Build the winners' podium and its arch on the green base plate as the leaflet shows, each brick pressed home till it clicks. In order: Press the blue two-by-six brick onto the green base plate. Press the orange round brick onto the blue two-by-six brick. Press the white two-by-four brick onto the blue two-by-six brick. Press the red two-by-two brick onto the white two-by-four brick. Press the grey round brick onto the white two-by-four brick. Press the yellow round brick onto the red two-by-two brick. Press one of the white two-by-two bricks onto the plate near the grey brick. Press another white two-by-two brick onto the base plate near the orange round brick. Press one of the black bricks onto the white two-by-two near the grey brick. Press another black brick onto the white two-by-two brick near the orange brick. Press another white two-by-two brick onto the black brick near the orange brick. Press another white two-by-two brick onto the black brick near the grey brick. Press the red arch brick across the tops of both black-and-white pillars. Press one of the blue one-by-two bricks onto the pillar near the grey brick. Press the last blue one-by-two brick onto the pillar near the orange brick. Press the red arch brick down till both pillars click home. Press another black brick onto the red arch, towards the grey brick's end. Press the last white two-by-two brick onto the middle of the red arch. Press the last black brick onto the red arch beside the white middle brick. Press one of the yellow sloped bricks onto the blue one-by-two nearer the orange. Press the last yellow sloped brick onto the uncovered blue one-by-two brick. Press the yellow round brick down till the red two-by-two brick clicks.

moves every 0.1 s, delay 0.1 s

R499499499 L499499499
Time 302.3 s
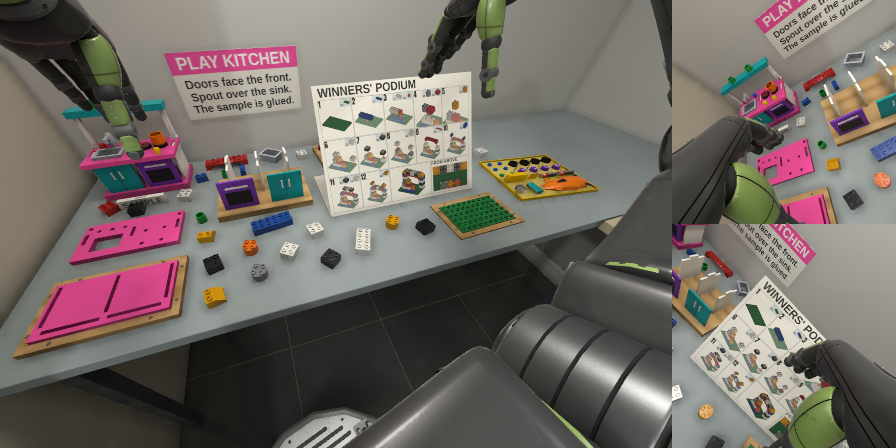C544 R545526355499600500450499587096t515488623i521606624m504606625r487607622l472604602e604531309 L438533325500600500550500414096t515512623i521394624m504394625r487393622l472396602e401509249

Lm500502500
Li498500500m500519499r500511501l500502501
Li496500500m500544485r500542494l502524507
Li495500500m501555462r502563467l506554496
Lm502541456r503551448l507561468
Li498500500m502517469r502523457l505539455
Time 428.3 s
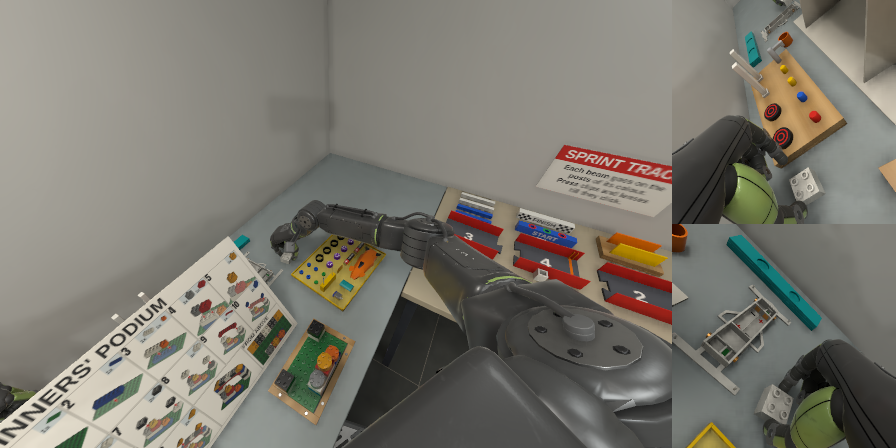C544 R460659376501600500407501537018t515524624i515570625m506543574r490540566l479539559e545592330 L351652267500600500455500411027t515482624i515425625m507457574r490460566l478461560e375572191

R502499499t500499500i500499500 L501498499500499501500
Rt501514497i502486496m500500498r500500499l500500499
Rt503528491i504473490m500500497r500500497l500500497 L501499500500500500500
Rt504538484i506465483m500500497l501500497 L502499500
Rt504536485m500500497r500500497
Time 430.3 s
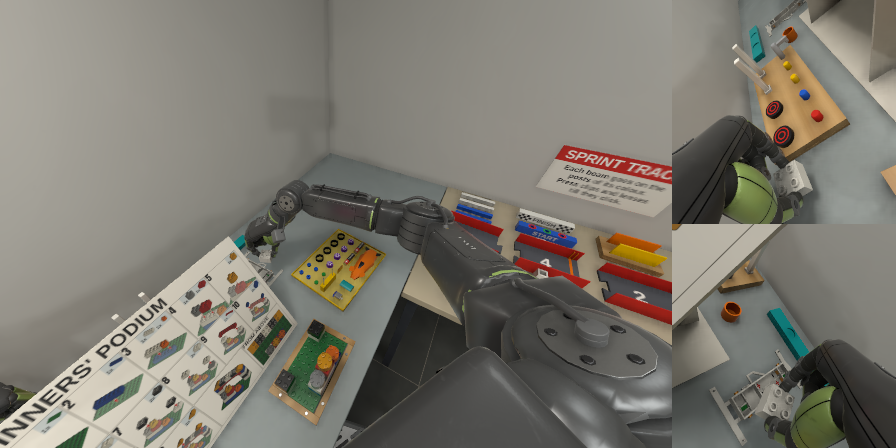C544 R450638362501600499400501506014t515527624i516567625m507545562r490542556l478542551e544585333 L352651268500600500461500408013t515473624i516433625m507457571r490460563l479461556e376572190

L511457513500482500500m500500497r500500497
L514460518500481500500m500500497r500500497l500500498
R501499500 L516462521500481499500t505464484m500500497r500499497l500500498
L517464522499481499500e498489502
L518465523499481500500m500500497l500499498
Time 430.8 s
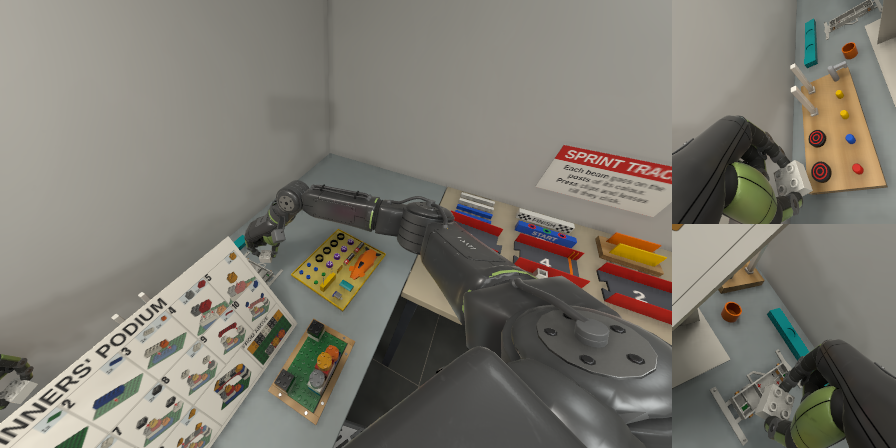C544 R450638362501600499400501507014t515527624i516567625m507545562r489542556l478542551e543585333 L358629277500600500494500400013t515472624i517433625m507456566r491460558l479460553e375563183

L519465524500481500500m500499498r499499499
L519466524500481500500
L519466525500481500500
L519466525500481499500t506464484m500499499r500499499l500499499
L519465525500481499500
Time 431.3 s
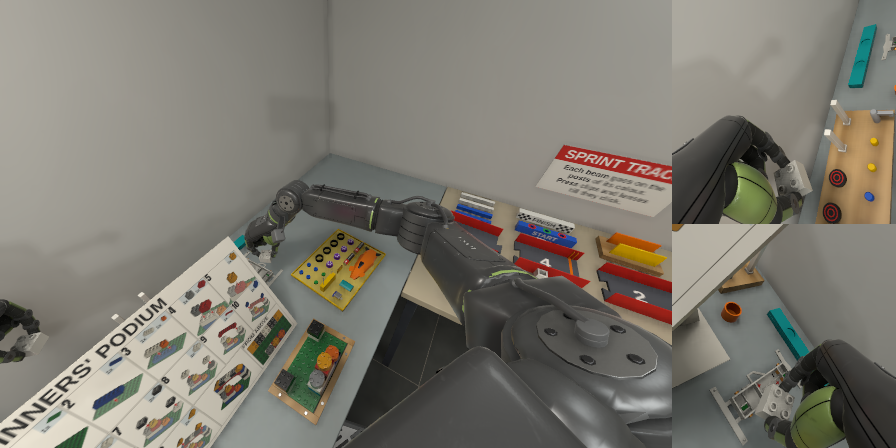C544 R450638362501600499400501507014t515527624i516567625m507545562r489542556l478542551e543585333 L367611291499600500529500404014t515472624i517433625m507456563r490459557l479460551e373560190

L519465524500481500500
L520466524500481500500
L519466524500481500500
L517469522499483500500
L515474518499486500500e503487536
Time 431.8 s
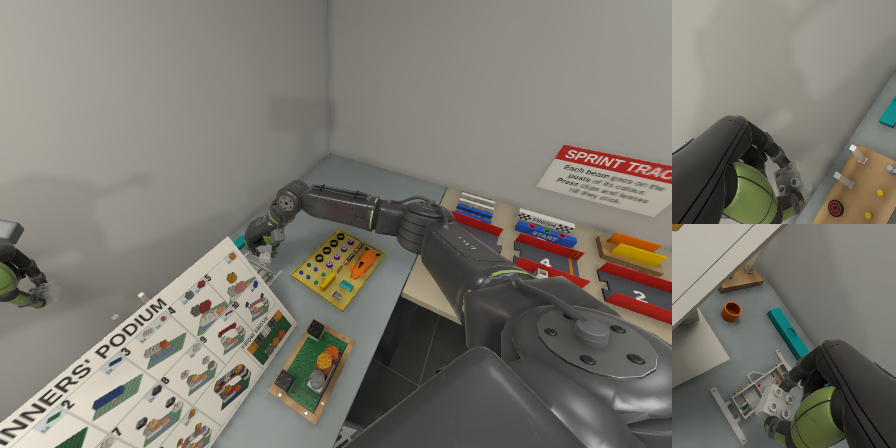C544 R450638362501600499400501507014t515527624i516567625m507545562r489542556l478542551e543585333 L377593305500600500561500421014t515472624i517433625m507455562r490458556l478459551e372558209

L510483511500491500500
L505492503
L502498499500499500500
hold
hold
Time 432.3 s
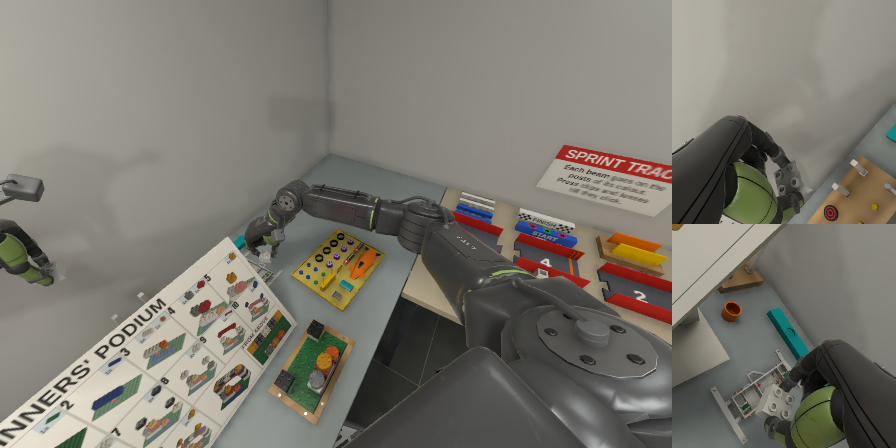C544 R450638362501600499400501507014t515527624i516567625m507545562r489542556l478542551e543585333 L380587309500600500570500428014t515472624i517433625m507455562r490458556l478459551e373554219

L501499500
B499500499
B494500492
B483499480
B470499465
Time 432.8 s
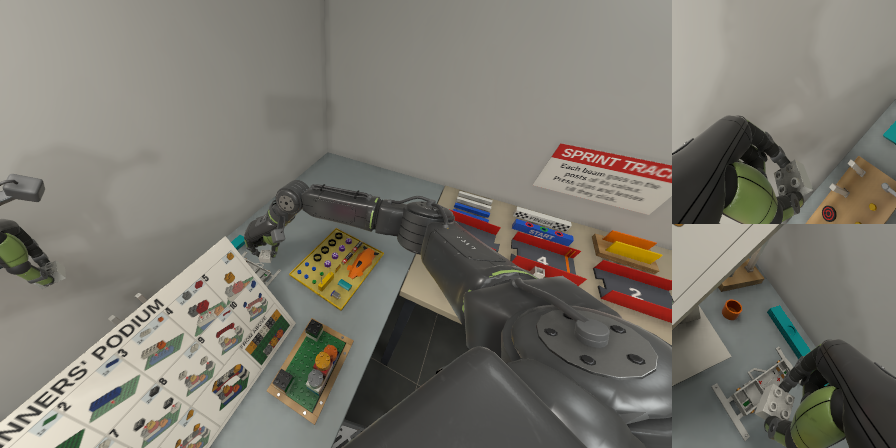C545 R450639361501600499400501507014t515527624i516567625m507545562r489542556l478542551e543585333 L380587308501600499570499428014t515472624i517433625m507455562r490458556l478459551e373554218

B459499452
B451500441
R503498498500500501500 B444500434
B440500429
B440500429
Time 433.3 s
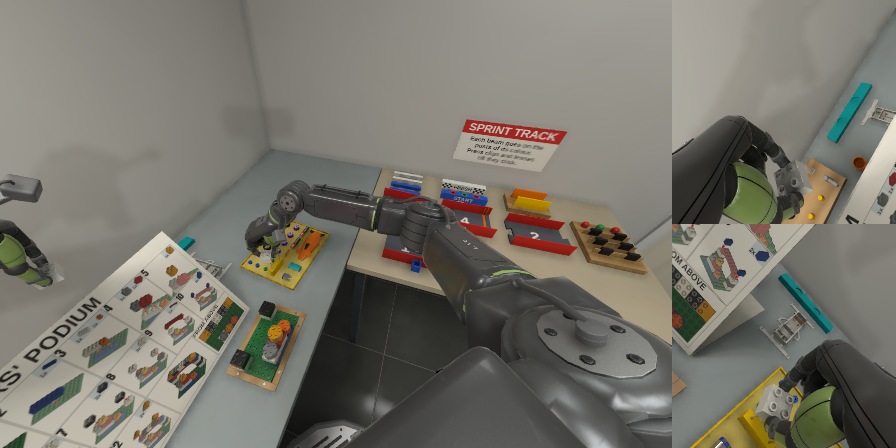C544 R450638361500600499400500506014t515527624i516567625m507545562r489542556l478542551e539585336 L380586308500600500570500428014t515472624i517433625m507455562r490458556l478459551e371554217

B442501430
Lt506464484i505537483r500499499 B446501435
R498499499 B453500443
B462499455
B473499468
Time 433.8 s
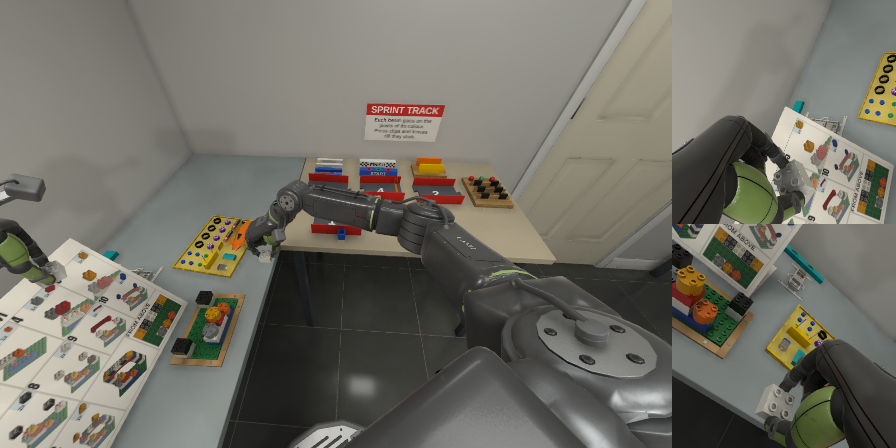C544 R449638362500600499400500506014t515527624i516567625m507545562r489542556l478542551e539585337 L380586309500600500570500428014t517473624i515433625m507455562r490457556l478459550e371554220

B485500482
hold
hold
hold
hold
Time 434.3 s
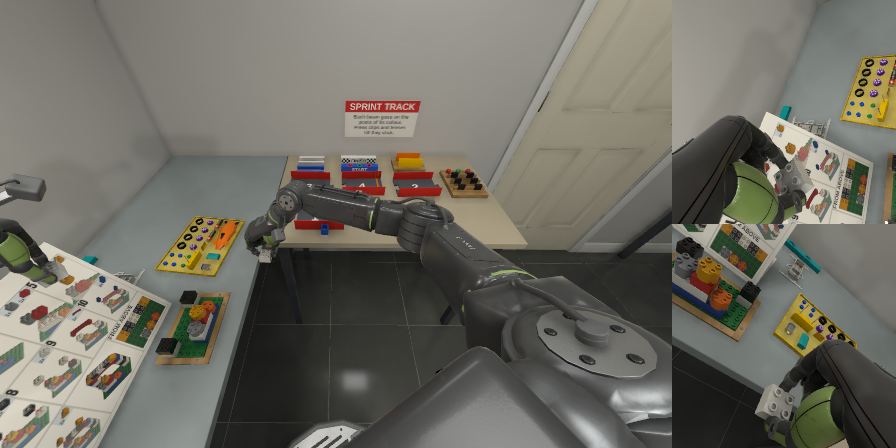C544 R450638362500600499400500506014t515527624i516567625m507545562r489542556l478542551e543585333 L380587309500600499570499428014t519472624i515433625m507455562r490457555l478459550e373554220

hold
Lt502464484
hold
hold
hold
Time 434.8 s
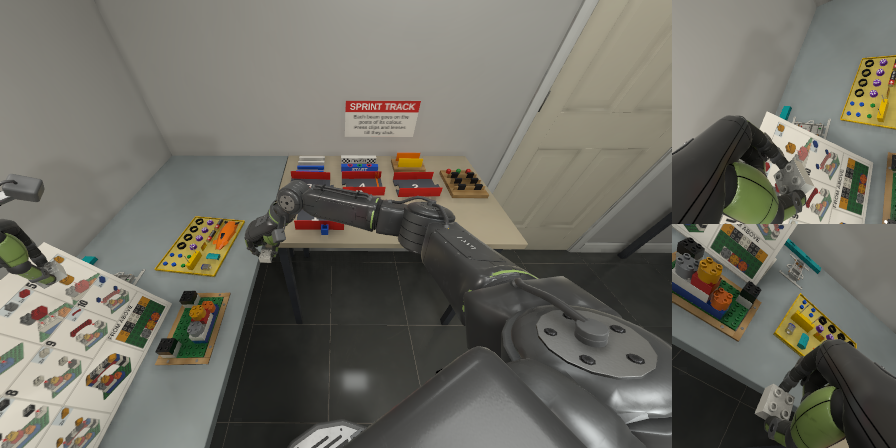C544 R450638362500600499400500506014t515527624i516567625m507545562r489542556l478542551e543585333 L380587309500600500570500428014t518472624i515433625m507455562r490457555l478459550e372554220

Lt501464484
L503504502500498500500
L508514507500493500500
L512527514500488500500
L515536519500484501500
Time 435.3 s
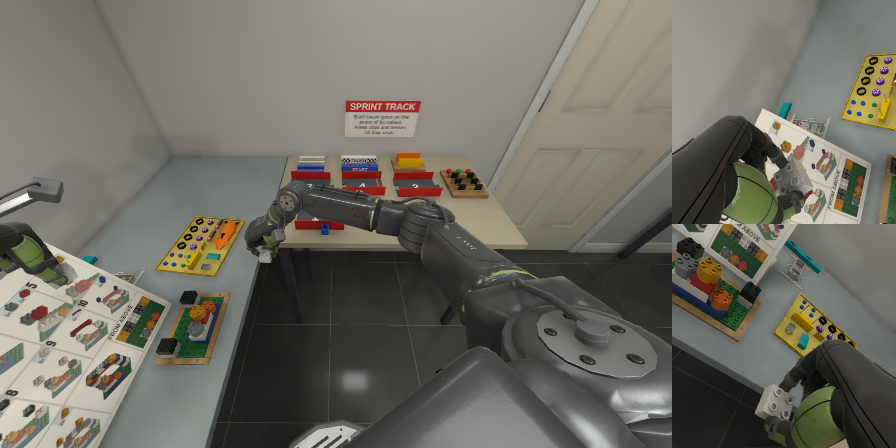C544 R450638362500600499400500506014t515527624i516567625m507545562r489542556l478542551e543585333 L382591311501600500574499433014t517472624i515433625m507455562r490457555l478459550e373555222

L517541521500482501500
L517542522500481500500
L517542522500481500500e520518539
L517542521501481501500
L517541521501482501500t501464484i507537482
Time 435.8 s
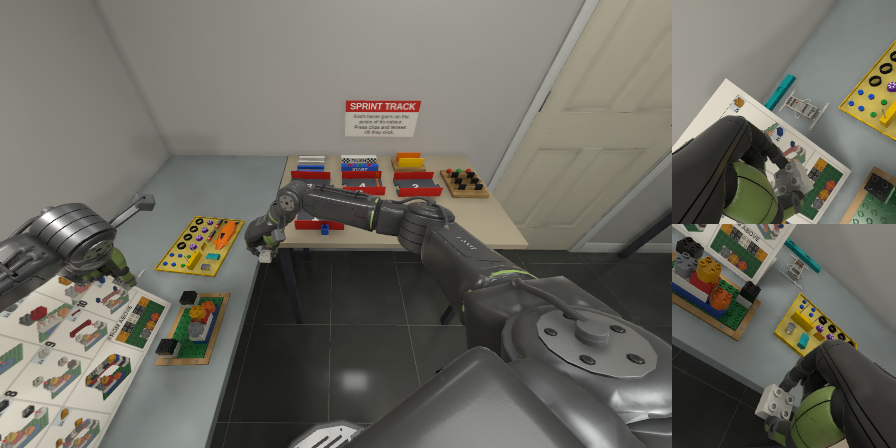C544 R450638361500600499400500506014t515527624i516567625m507545562r489542556l478542551e543585333 L390615323501600499593499462014t517472624i515433625m507455562r490457555l478459550e381565241

Rt505536484 L517542521500482500500
L516542521500481500500
L515541519500482501500
L512537515501485501500
L507531508501491501500e525513516
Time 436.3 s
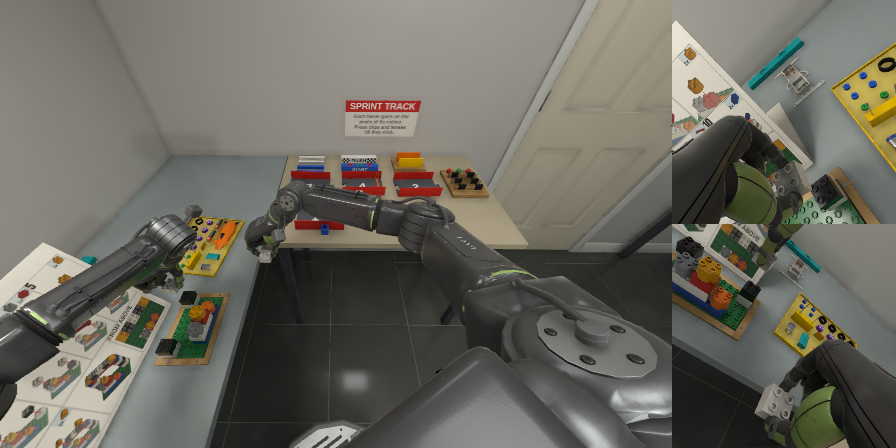C544 R450638361500600499400500506014t516527624i516567625m507545562r489542556l478542551e543585333 L399638334500600499600500496014t514472624i515433625m507455562r490457555l478459550e398578259

L502521502501496500500
L500508499
hold
hold
hold
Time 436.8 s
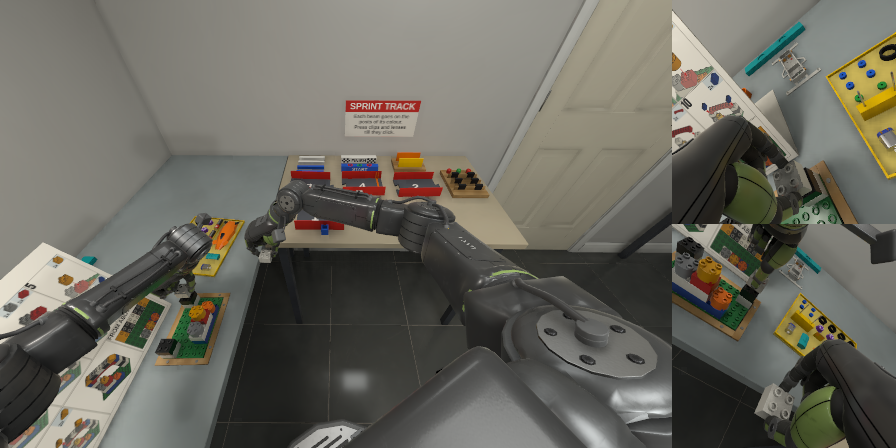C544 R450638361500600499400500506014t516527624i516567625m507545562r489542556l478542551e543585333 L400646336500600500600500502014t514472624i515433625m507455562r490457555l478459550e405582263

hold
hold
L499499498
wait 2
L500499498
hold
L500500498
L500505497499499501500
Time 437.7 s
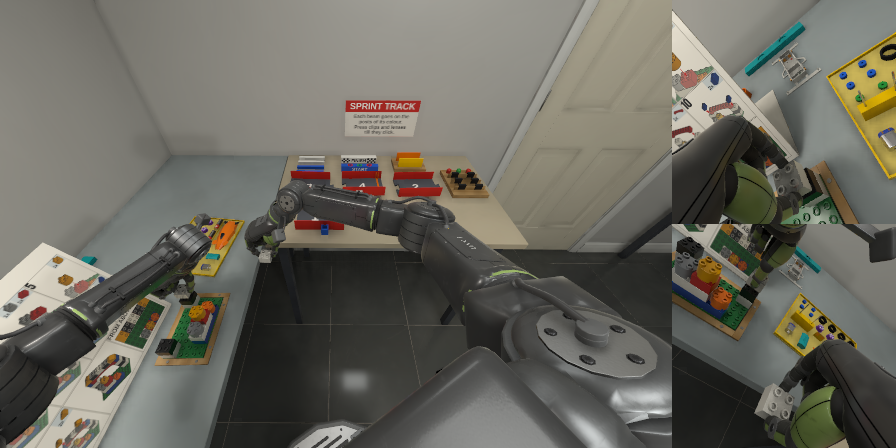C544 R450638361500600499400500506014t516527624i516567625m507545562r489542556l478542551e543585333 L399646336500600500600500502014t514472624i515433625m507455562r490457555l478459550e404582263

L500509496
L501507499
L500502501
L499501500
L499501497
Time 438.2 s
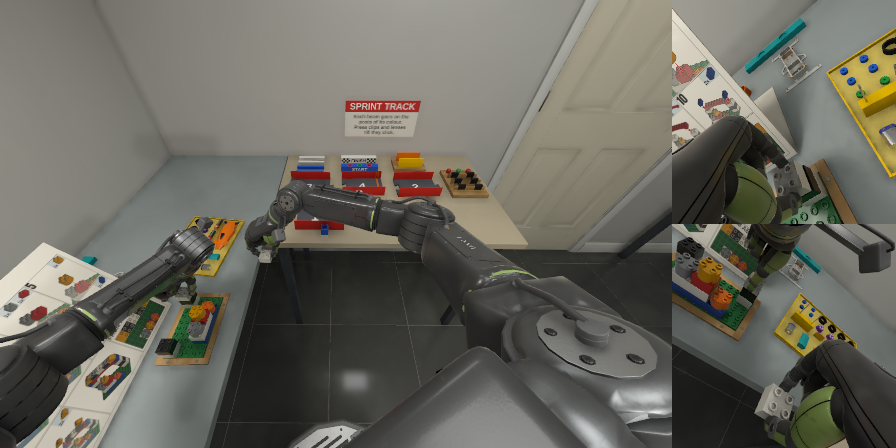C544 R450638361500600499400500506014t516527624i516567625m507545562r489542556l478542551e543585333 L399649336499600499600501503014t513472624i515433625m507455562r490457555l478459550e406583264

L498501498
L498501500
L499505500
L500509498
L500511497499500500500
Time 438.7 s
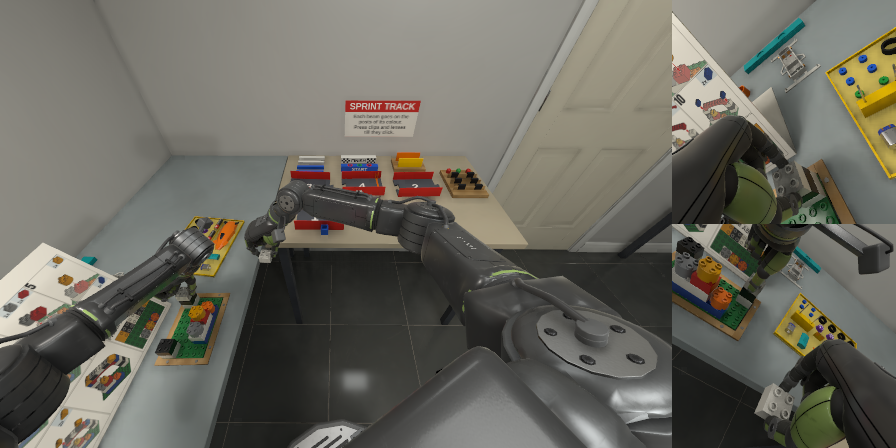C544 R450638361500600499400500506014t516527624i516567625m507545562r489542556l478542551e543585333 L399650336499600499600501503014t514473624i515433625m507455562r490457555l478459550e406583264

L500511497499500499500
L500512497
hold
hold
L500506498t503478493i504521493
L500501498500500500500t500498500i500502500
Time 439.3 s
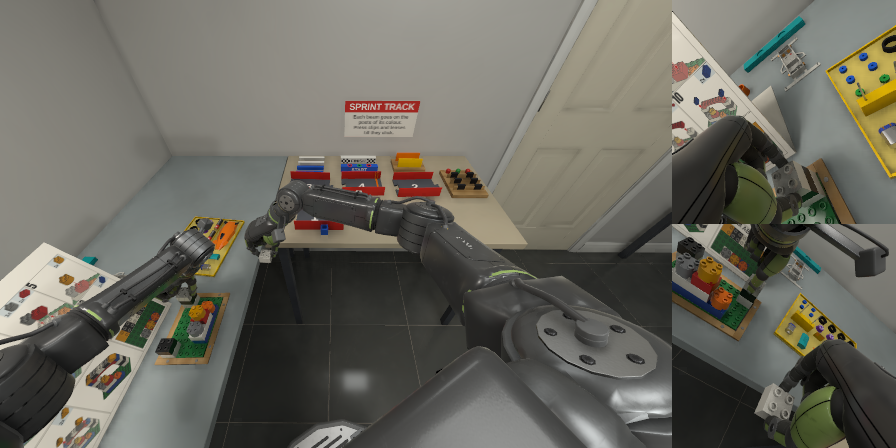C544 R449638362500600499400500506014t516527624i516567625m507545562r489542556l478542551e542585334 L398650336499600499600501503014t513473624i515434625m507455562r490457555l478459550e406584265

L501500498t500502500i500498500
Lt500503500i500496500
Lt500509500i500491500m500501502r500501502l500501501
L500496498t501509500i500490500m500502507r500501504l500502505
L500484498t501506500i500496500m500502507r500502507l500501504
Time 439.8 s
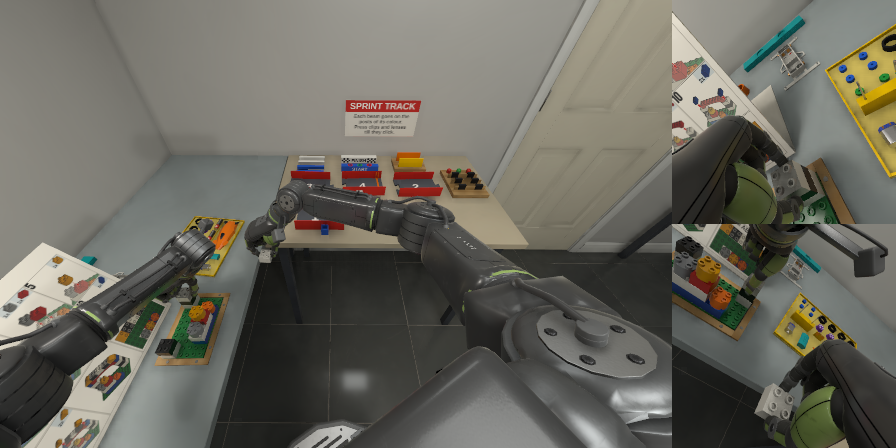C544 R450638361500600499400500506014t516527624i516567625m507545562r489542556l478542551e543585333 L399651335499600499600501503022t513478624i515428625m507455563r490457556l478459551e407584263

R500497498 L500469498500501500500t501501500m500501507e491484501
R495490493 L500456499m500500505r500500502l501501504
R489482487 L500448499m500499504r500500502l501501504
R480483476500499500500 L501444498r500500502l501501504
R471487467500498500500 L501444498500501501500
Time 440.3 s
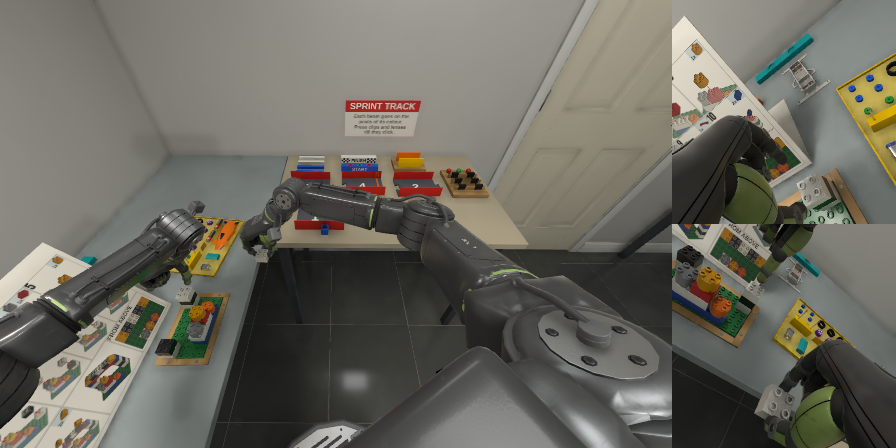C544 R448634359500600499400500506014t516527624i516567625m507545562r489542556l478542551e542584333 L399633335499600499600501502028t514483624i515424625m507457573r490459562l479461557e401576263

R467492462 L500444498r500500502e495470504
R466496461501499500500 L500444498500501500500e496468504
R467498461 L499444497e496463502
R467499462500498501500 L498445494500501500500
R467498462 L493448485500501501500e489451489
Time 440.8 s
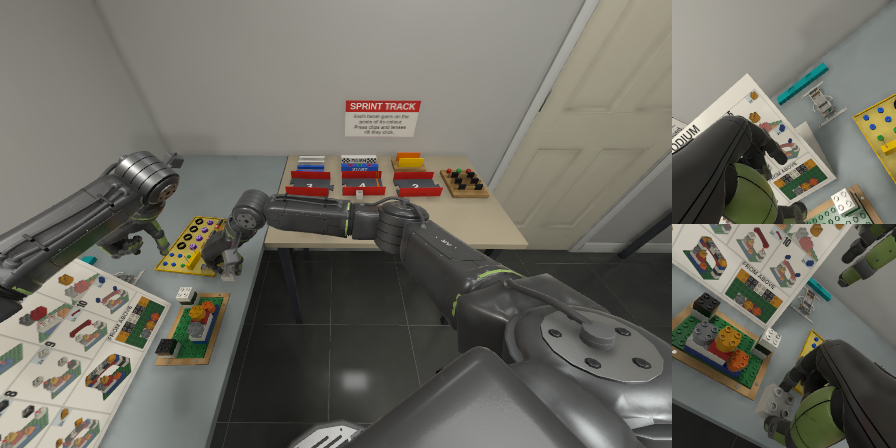C544 R431631339500600500400500504014t516527624i516567625m507545562r489542556l478542551e530584331 L399603335498600500600502501028t515483624i515424625m507456574r490459565l479461559e398559264

R467499461500499500500 L487455475e483446478
R467498461501499500500 L479466464e478456467
R467500461 L475480456499501500500e475466458
R468503462500499500500 L473490452e476472454
R469506463500498500500e466495482 L473496452e479477452
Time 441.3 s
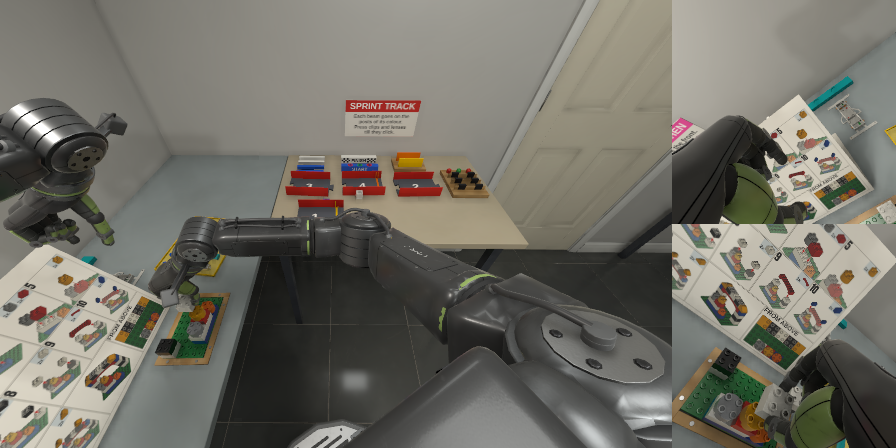C544 R412631319500600500400500501014t516527624i516567625m507545562r489542556l478542551e512585325 L390582320497600500600503499028t515483624i515424625m507456574r490459565l479461559e388535249

R474516468e470492484 L473499452e480489451
R480523476500499501500e476494485 L473499452500501501500e481501450
R490525488e486502488 L474499453e483507450
R498521496e495507491 L474499453e486510449
R502512499 L474499453e490512448
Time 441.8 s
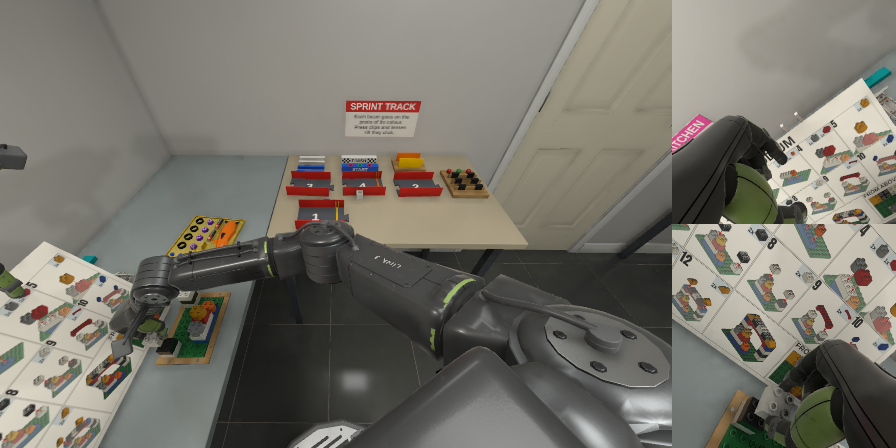C544 R399641305501600500400501499014t516527624i516567625m507545562r489542556l478542551e498583317 L375581294496600500600504498028t515483624i515424625m507456574r490459565l479461559e377531221

L474499453e494513447
R503500500 L474499452499501501500
L475498456
L485499473
L496499491500500500500
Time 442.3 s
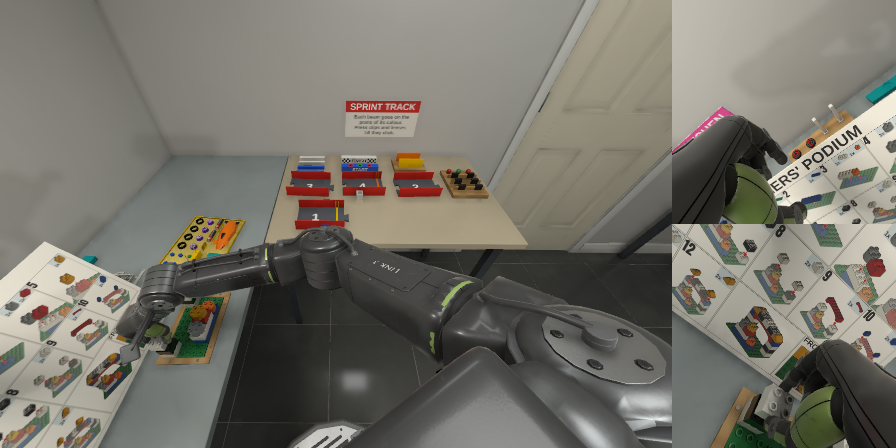C544 R399645305500600500400500499014t516527624i516567625m507545562r489542556l478542551e498585316 L360581269495600500600505497028t515483624i515424625m507456574r490459565l479461559e374539193

hold
hold
hold
R501498499
hold
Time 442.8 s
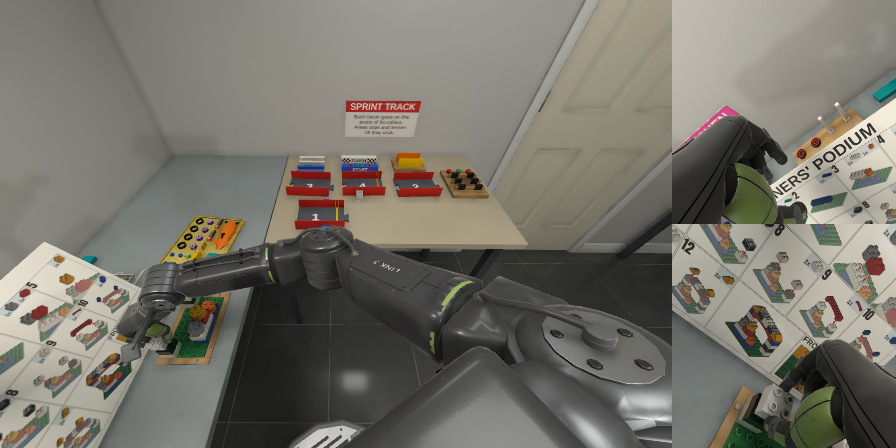C544 R399645305500600499400500499014t516527624i516567625m507545562r489542556l478542551e498585316 L359581267495600499600504497028t515483624i515424625m507456574r490459565l479461559e375540190

L503498499
hold
hold
hold
hold
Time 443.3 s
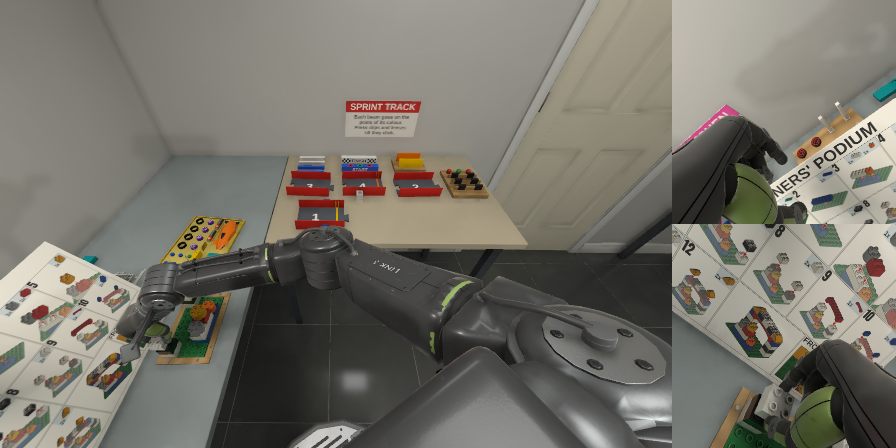C544 R399644305500600500400500499014t516527624i516567625m507545562r489542556l478542551e498585316 L359581267495600499600505497028t515483624i515424625m507456574r490459565l479461559e375540190

L489499479
L477499459500501500500
L473499450
L473499450500501501500
L474499452
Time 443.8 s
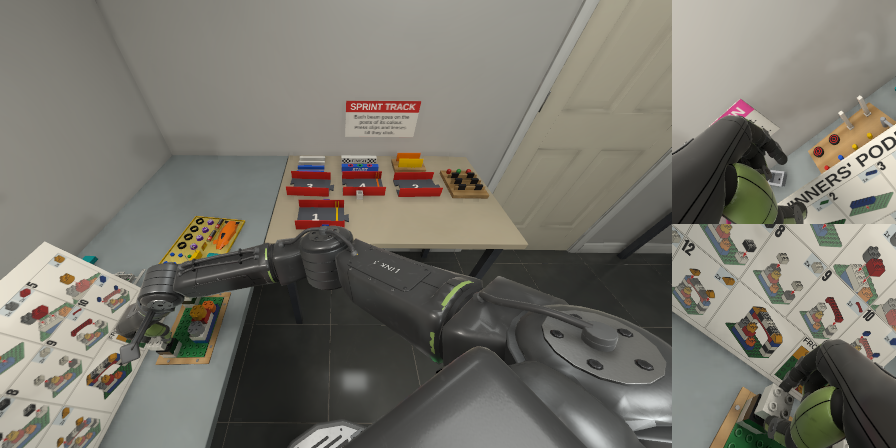C544 R399644305500600500400500499014t516527624i516567625m507545562r489542556l478542551e498585316 L349581250496600500600504496028t515483624i515424625m507456574r490459565l479461559e378548176

L474499454500501501500
L474499454
L473499453e519524475
L473499452500501501500e518523480
L474499452e517519483
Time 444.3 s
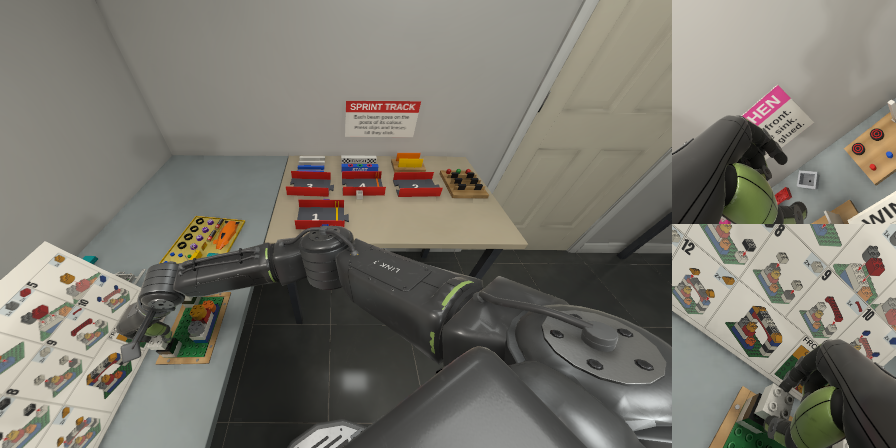C544 R399644305500600500400500499014t516527624i516567625m507545562r489542556l478542551e498585316 L333581224495600500600505495028t515483624i515424625m507456574r490459565l479461559e388562159

L474499452e514516488
L474498453500501501500
L473499453
L473499453500501501500
L474499453
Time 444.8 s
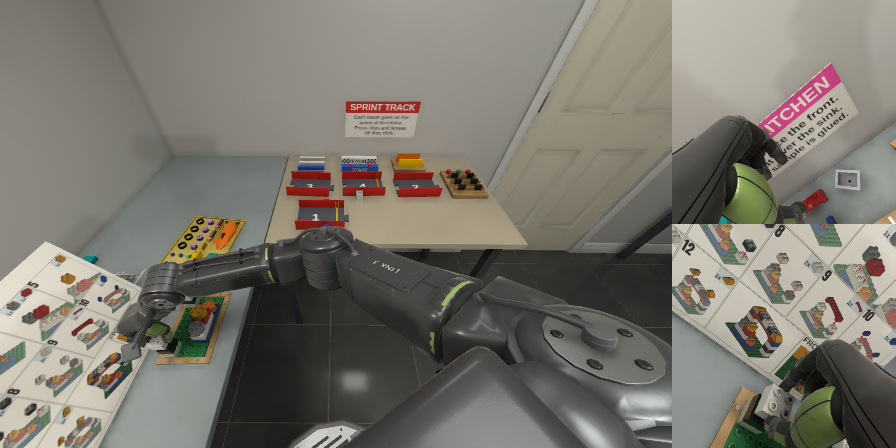C544 R399645305500600500400500499014t516527624i516567625m507545562r489542556l478542551e498585316 L318582198494600500600506493028t515483624i515424625m507456574r490459565l479461559e396570152

L474501453500500501500e502503499
L475509455500500502500e501504500
L477519459500501502500e502504499
L482532467e504506498
L488543478e506511498
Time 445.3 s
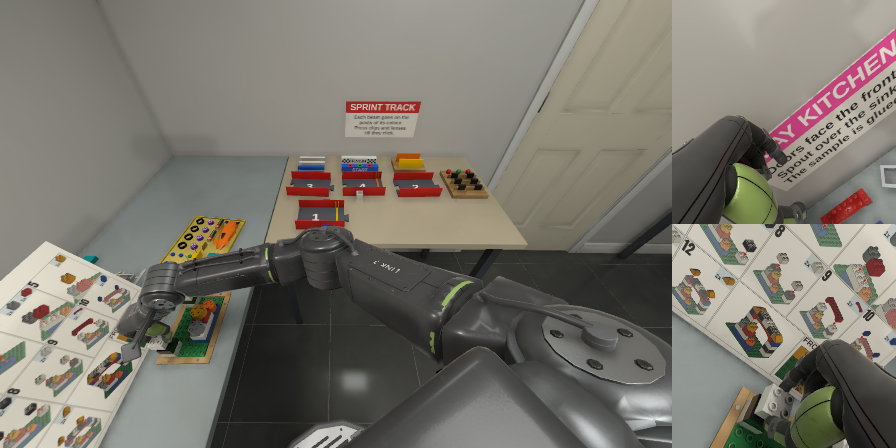C544 R399645305500600500400500499014t516527624i516567625m507545562r489542556l478542551e499585317 L304588174493600500599507491028t515483624i515424625m507456574r490459565l479461559e397572151

L495550489500500501500e509514497
L499553496e510515497
L501553499500501501500e508515499
L502554500e506515501
L501553501e504515504
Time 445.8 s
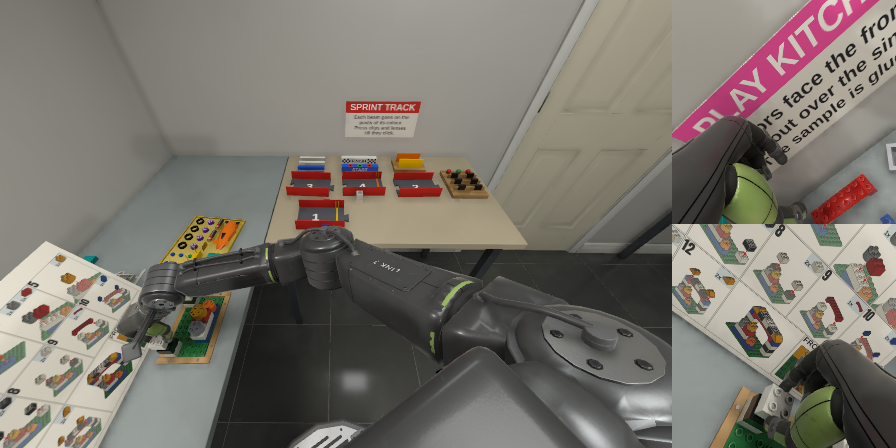C544 R399645305500600500400500499014t516527624i516567625m507545562r489542556l478542551e499585317 L301617169493600500599507490028t515483624i515424625m507456574r490459565l479461559e402579149

L501553500500500501500e501516507
L501551500500501502500e502516508
L502548500e499516510
L502539500
L502528500
